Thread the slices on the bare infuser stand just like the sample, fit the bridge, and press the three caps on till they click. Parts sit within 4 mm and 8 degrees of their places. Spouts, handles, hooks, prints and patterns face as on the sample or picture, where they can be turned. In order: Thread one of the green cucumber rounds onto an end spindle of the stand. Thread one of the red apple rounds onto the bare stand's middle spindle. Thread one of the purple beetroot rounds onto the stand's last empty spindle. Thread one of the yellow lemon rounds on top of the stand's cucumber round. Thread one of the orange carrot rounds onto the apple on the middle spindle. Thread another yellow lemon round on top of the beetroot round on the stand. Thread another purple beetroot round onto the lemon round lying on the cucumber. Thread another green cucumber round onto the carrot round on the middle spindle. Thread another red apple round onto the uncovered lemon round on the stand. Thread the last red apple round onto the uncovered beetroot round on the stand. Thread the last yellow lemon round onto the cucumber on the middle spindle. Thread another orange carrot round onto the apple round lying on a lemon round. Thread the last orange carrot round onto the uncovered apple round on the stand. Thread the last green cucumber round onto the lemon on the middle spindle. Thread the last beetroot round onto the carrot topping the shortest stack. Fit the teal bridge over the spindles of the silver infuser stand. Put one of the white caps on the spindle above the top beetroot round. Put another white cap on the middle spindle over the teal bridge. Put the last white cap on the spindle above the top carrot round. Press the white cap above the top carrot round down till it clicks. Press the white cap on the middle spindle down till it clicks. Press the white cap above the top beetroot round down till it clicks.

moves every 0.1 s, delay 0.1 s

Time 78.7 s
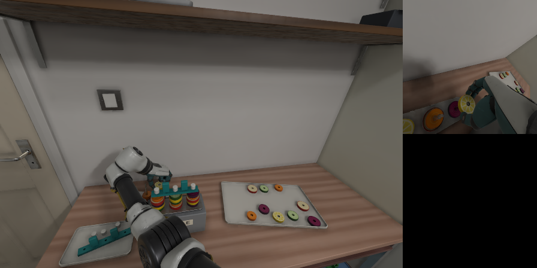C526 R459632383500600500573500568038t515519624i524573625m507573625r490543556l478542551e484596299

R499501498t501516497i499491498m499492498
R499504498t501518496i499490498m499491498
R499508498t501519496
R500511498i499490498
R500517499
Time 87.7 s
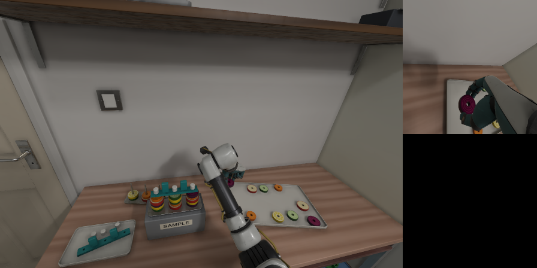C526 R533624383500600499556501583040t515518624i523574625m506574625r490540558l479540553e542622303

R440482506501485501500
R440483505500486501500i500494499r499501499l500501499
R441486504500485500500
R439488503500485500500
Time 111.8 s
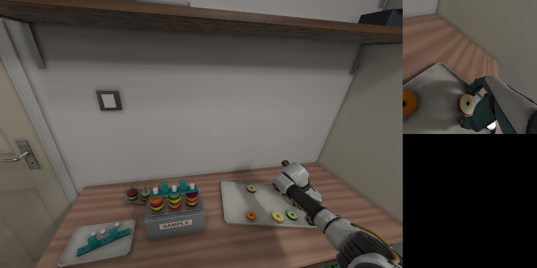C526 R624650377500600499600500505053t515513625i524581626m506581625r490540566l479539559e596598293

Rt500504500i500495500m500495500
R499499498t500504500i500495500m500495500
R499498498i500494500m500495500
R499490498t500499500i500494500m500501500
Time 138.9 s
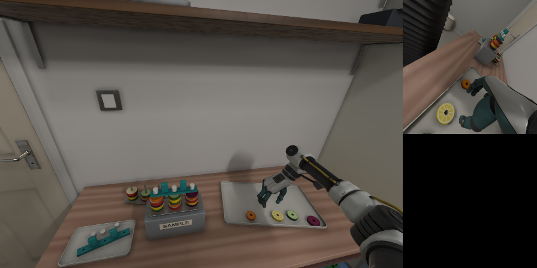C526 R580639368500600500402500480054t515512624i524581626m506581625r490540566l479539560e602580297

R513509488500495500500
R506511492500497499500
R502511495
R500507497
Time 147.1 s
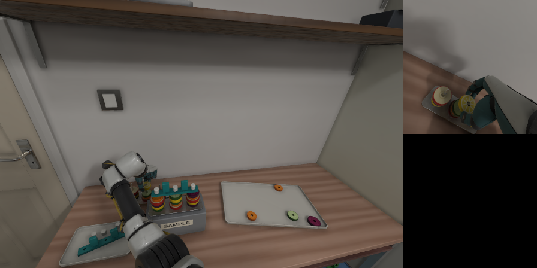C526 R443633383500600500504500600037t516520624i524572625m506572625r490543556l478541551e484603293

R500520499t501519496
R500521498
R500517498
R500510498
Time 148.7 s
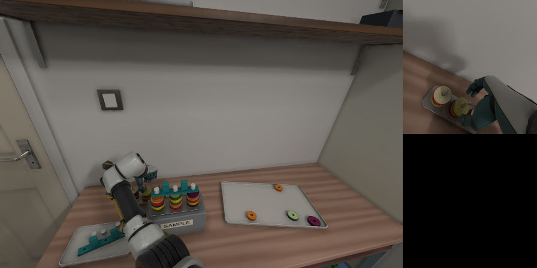C526 R443631383500600501504499600047t515515624i524577625m506578625r490542557l478541551e484603293

R540466502500509500500l500499502
R551476504500510500500r500499505l500500502
R558486504500510499500r500500502
R559488505500509499500r500500502
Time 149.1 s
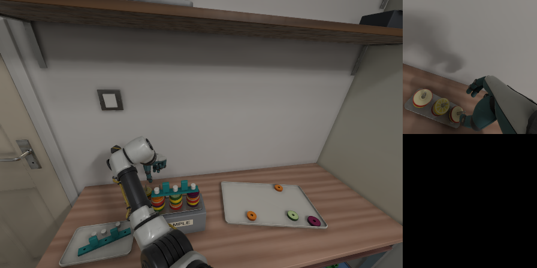C526 R453619384499600500513500599048t515515624i524578625m506578625r490540563l478539556e487604295

R559491505500509499500l501500502
R559492505500508500500
R560495504499508500500
R560497502500508500500l500500501
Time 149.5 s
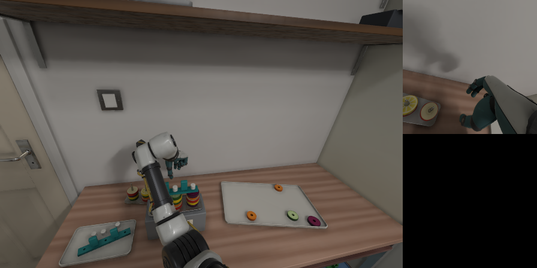C526 R479615386500600500526500597049t515515624i524578625m506578625r490540566l479539558e498610300

R560501500500508499500l500500501
R560503498500509499500
R559507495500509500500
R557510493500510500500
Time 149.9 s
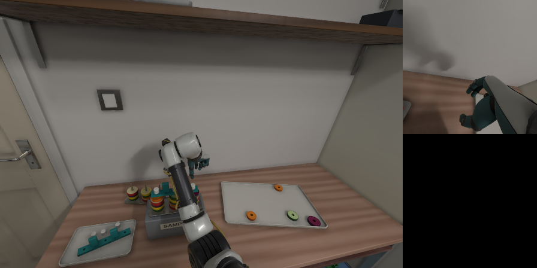C526 R502616387500600500536500593049t515515624i524578625m506578625r490540566l479539559e513616304

R557515489500511500500
R555517486500511500500
R553520482500511499500
R551522479500512499500
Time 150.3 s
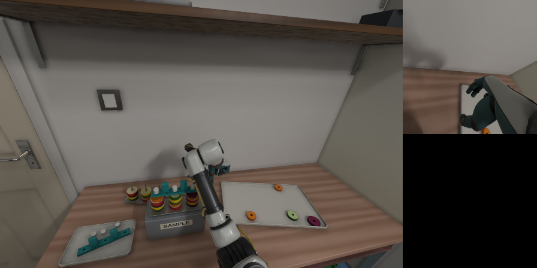C526 R523621384499600500548500588049t515515624i524578625m506578625r490540566l479539559e532622303

R549524476500512500500
R548526474499512500500
R547526472499512500500
R544526471500512500500
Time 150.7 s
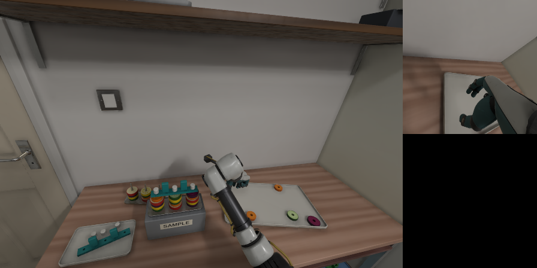C526 R542631376500600500561500579049t515515624i524578625m506578625r490540566l479539559e556626295

R540525472500510500500
R533523474500508500500
R522519480500506499500
R512514485500504500500
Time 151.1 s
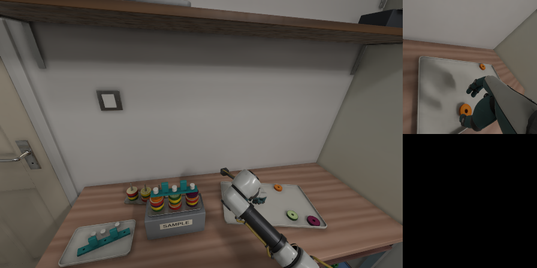C526 R556640367500600500570500571049t515515624i524578625m506578625r490540566l479539559e582621284

R504507492500502500500
R501502497
hold
hold
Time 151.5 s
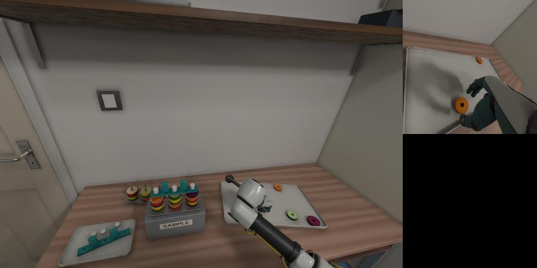C526 R561645362500600500574500568049t515515624i524579625m506578625r490540566l479539559e588618281

hold
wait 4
R496503501
R494507501
R494511501
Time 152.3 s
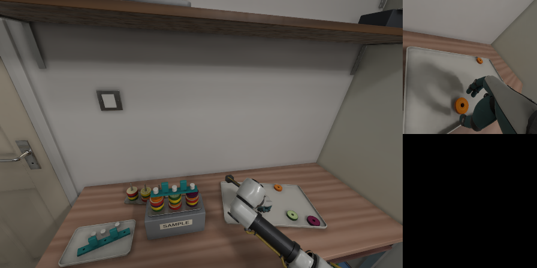C526 R561646362500600500574500568049t515515624i524579625m506578625r490540566l479539559e587619281

R497511500
R499507499
hold
R499499499
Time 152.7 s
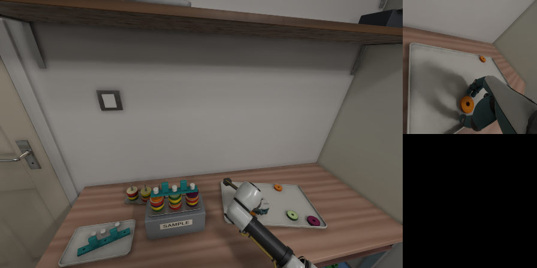C526 R559650362500600500574500568049t515515624i524579625m506578625r490540566l479539559e583623279

hold
hold
R500499499t500505500i500495500m500496500
R500500499
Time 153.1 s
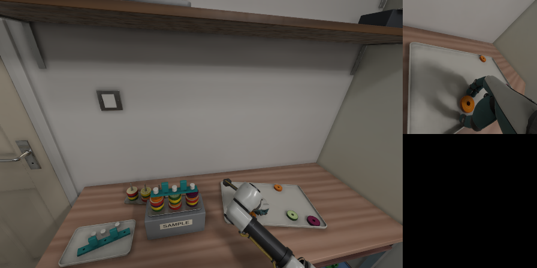C526 R559650362500600500574500568049t515515624i524579625m506578625r490540566l479539559e583624279

Rt500505500i500495500m500496500
Rt500504500i500495500m500496500
Rt500504500i500495500m500496500
R499497500t500504500i500495500m500496500
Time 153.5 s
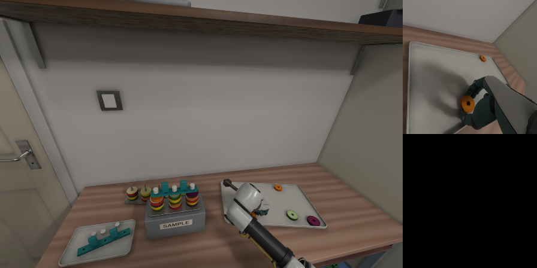C526 R559651362500600500574500568038t515520624i524573625m506574625r490540566l479539559e583623279

R499491500t500499500i499500500m500496500
R498482501t500503500i499499500m501500500
R494471506500499500500t501508498i499497499m500499499r500500499l500500499
R488464513500497500500t501513498i500495499m500498499r500500497l501500497
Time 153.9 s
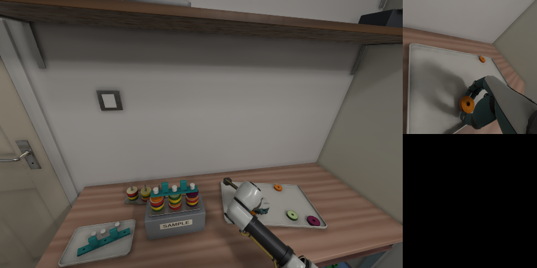C526 R559649363500600500574500568036t515520625i524571626m506571625r490540566l479539559e583622280

R477465524500494500500t501509498
R467469533500491500500i500494499m500495499r500500497
R459473536500490500500t501508499r500500497l501500498
R456472534500491500500i499494499l500500498
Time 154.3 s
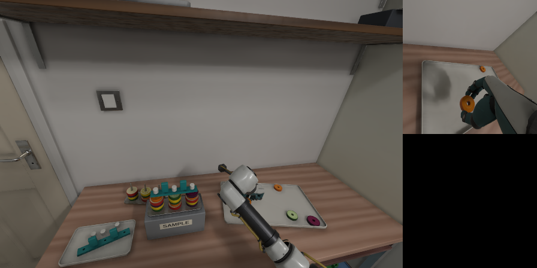C526 R552636371500600500569500572034t515522624i524571625m506572625r490540563l479539557e570624290

R454470528500493500500t501511498i499494499r500500497l500500498
R453468523500494500500r500500497l500500498
R451467518l500501498
R450468514m500495499r500501497l500501498
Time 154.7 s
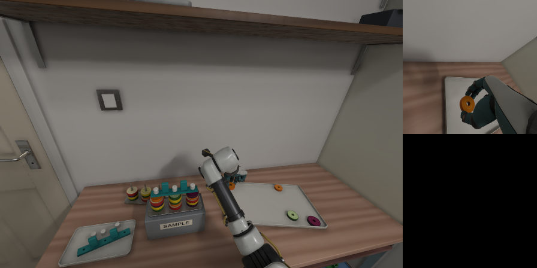C526 R536626382500600499561501579034t515522624i524570625m506571625r490540560l479539554e544623302

R447470509501501499500
R445473505501503499500t501512498l500501498
R443479502501504500500r500501499
R442484500501505500500m500495498l500501499
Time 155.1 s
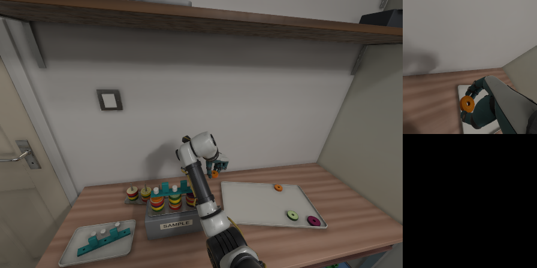C526 R516615387501600500562500579033t515522624i524570626m506571625r490541557l478541552e520615307

R441492498500506500500i499493498r500502499
R440497497500507500500
R440505496500506501500
R441510496501505501500
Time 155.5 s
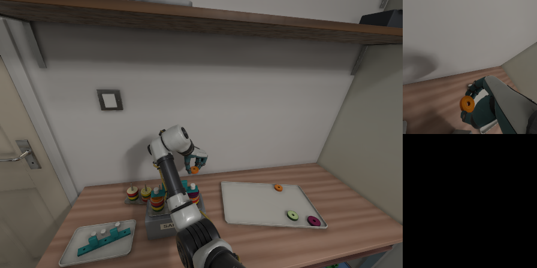C526 R497611387501600500567500575033t515522625i524570625m506571625r490542556l478542551e501606306

R443516495501504500500
R445519494
R451522493500502500500
R459521492
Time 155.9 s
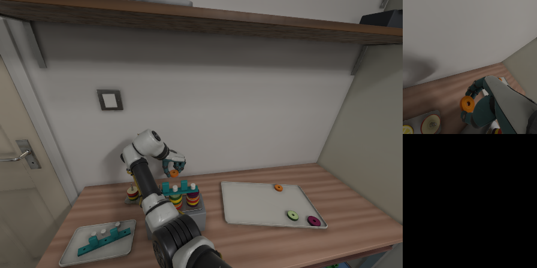C526 R472617386501600500571499570033t515522625i524570625m506571625r490543556l478542551e489598302

R471517492500502501500
R481513491501502501500
R491506494
hold
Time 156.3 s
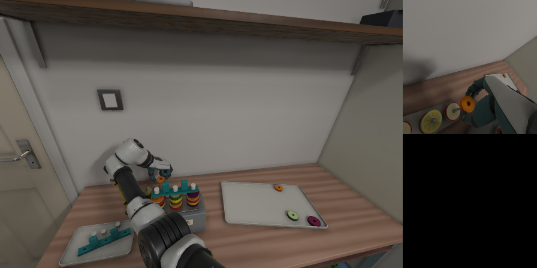C526 R460625383500600500573500568033t515522625i524570625m506571625r490543556l478542551e484593300

hold
hold
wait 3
R501498497
hold
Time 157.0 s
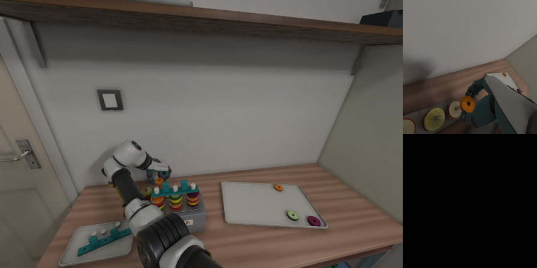C526 R459626383500600501574500568033t515522625i524570625m506571625r490543556l478542551e484594299

hold
Rt502512497i499494499r499501500
hold
R499499499
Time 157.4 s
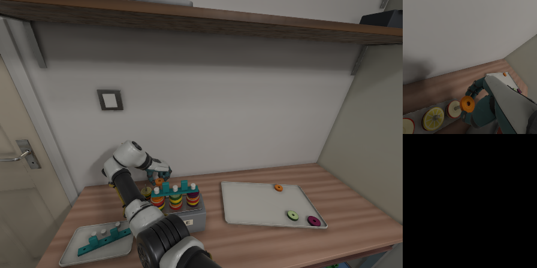C526 R459626383500600500574500568033t515522625i524570625m506571625r490543556l478542551e484594299

R499503499
R499509499
R499513499
R500514499
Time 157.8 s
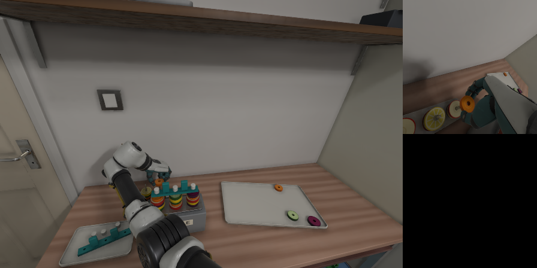C526 R459627383500600501573500568033t516522624i524570625m506571625r490543556l478542551e484594299

R500509499
hold
hold
hold
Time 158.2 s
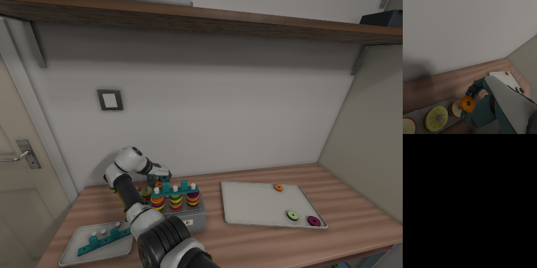C526 R459632383500600501574500568033t516522624i524570625m506571625r490543556l478542551e484595299

R499501497t501517496i499491498m500493498
R499504497t502519496i499490498m500492498
R499508497
R500510498
R500515498m499491497
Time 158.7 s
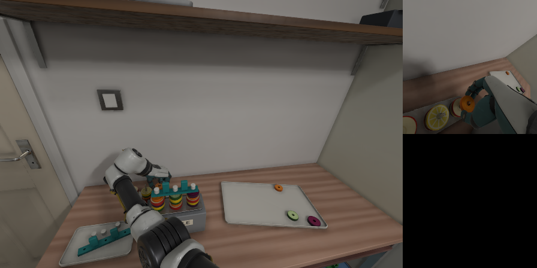C526 R459633382500600500574500568033t516523624i524570625m506571625r490543556l478542551e484596298

R500520499
R500524498
R500522498
R500514498499500500500
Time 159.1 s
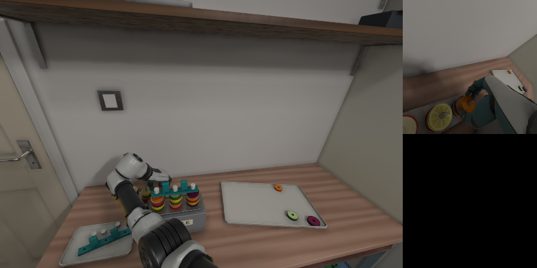C526 R458638383500600501574499568032t516523624i524570625m506571625r490543556l478542551e485597299

R500508498
hold
hold
R500501498t501509498i499495499m500496499
R500499498t499500500i500499500m500499500
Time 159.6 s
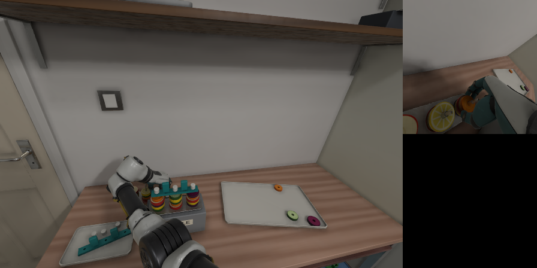C526 R459642383500600501574500568032t516523624i524570625m506570624r490543556l478542551e485597299

Rt500498500i500502500m500502500
R500497498t500496500i500504500m500504500
R500490497t500494500i500508500m500508500r500499502l500499501
R500480498i500507500m500508501r500498505l501497503
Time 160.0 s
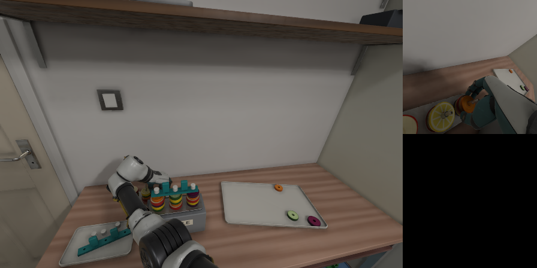C526 R459642383500600500574500568036t515520624i524571626m506572624r490543556l478542551e485597298

R500465498t500497500i500504500m500504501r500499504l501498505
R501454499m501500500r500497504
R511448502r500498504l500500502
R524451505500501499500l500500502
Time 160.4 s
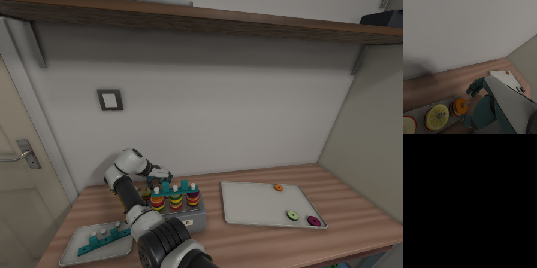C526 R459631382500600500574500568048t515515624i524578625m506579625r490541561l479539555e484596298

R540459510
R550468512r500500502l501500502
R557476513
R559481513500500500500l501500502
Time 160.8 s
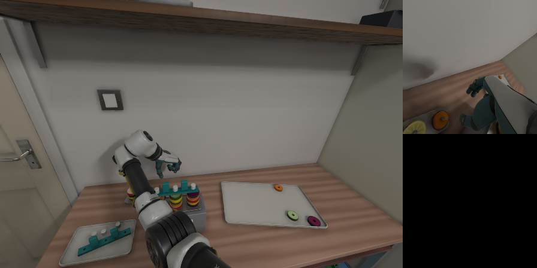C526 R469617385500600500574500567048t515515624i524578625m507578625r490540564l478539557e489596303

R559486512r500501501l500500502
R560489512500499500500
R561493511
R561496512500498500500
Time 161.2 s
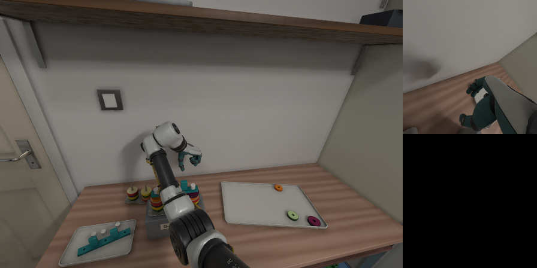C526 R494610391500600500574500567048t515515624i524578625m507578625r490540566l479539559e501601309

R562500511
R562503511
R561507510
R560509511500499500500
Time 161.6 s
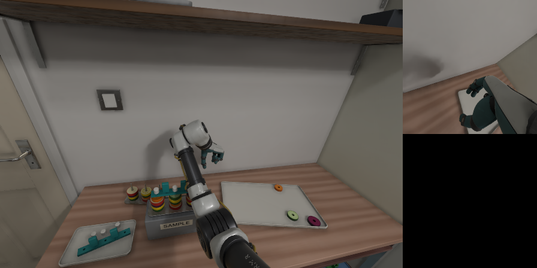C526 R518610396500600500573500569048t515515624i524578625m507578625r490540566l478539560e517605314

R560512510
R560514510
R559517509
R558518508
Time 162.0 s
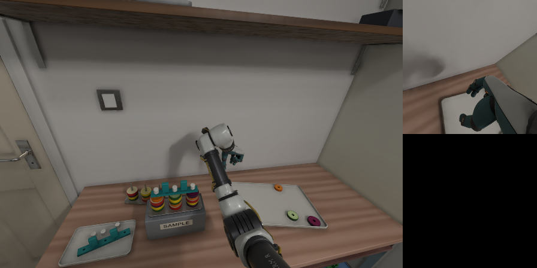C526 R541615401500600500572501570048t515515624i524578625m507578625r490540566l478539560e536608315

R558520507501501499500
R558521507
R558522507
R557522506500501500500
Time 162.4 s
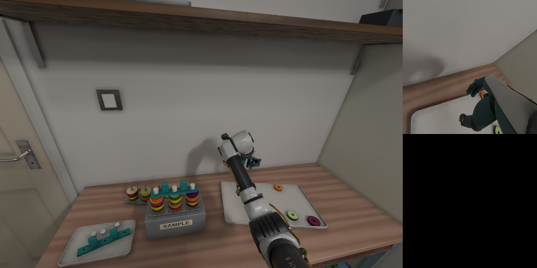C526 R560622404500600500572500569048t515515624i524578625m507578625r490540566l478539560e554608314

R557522505
R557522504500501500500
R558522502501501500500
R557522501
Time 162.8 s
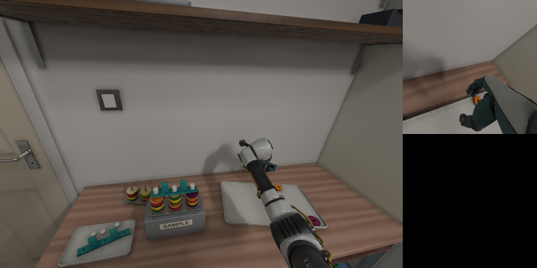C526 R584633407500600499573501569048t515515624i524578625m507578625r490540566l478539560e567605311

R553521499
R547519497
R534516495
R522512495
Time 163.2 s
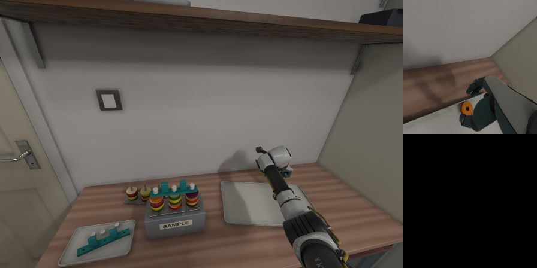C526 R605642408500600500573501568048t515515624i524578625m507578625r490540566l478539560e574601310

R510506496
hold
hold
R499498498500501500500
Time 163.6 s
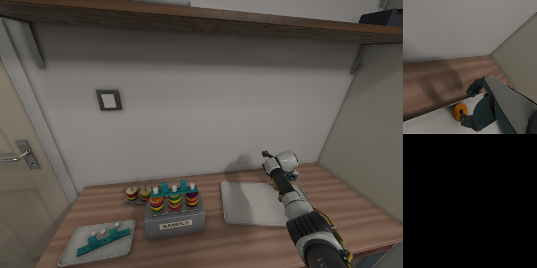C526 R611645407500600500573500568048t515515624i524578625m507578625r490540566l478539560e575601310

hold
hold
hold
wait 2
R498497497
